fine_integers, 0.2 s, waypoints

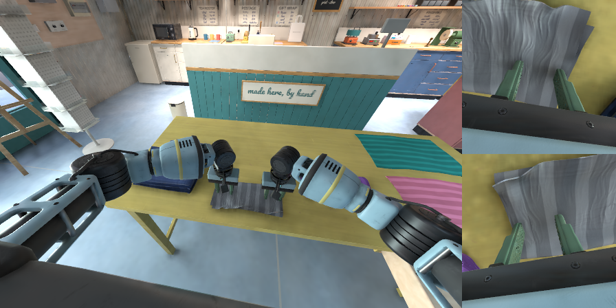R 530 -105 821, 0 0 -100, 0 100 0, 45. L 530 93 820, -1 -1 -100, 1 100 -1, 45. Base. Head 9 43. Camera 171 12 1368, 72 11 -68, 15 -99 0
52970,-10487,82061,-58,-31412,29,4479,53000,9255,81987,-106,-31351,85,4487,0,0,0,1486,7491

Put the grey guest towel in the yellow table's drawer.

52963,-10476,81793,-51,-31434,19,4479,53028,9287,81737,-107,-31381,95,4487,-11,-16,0,1491,7488
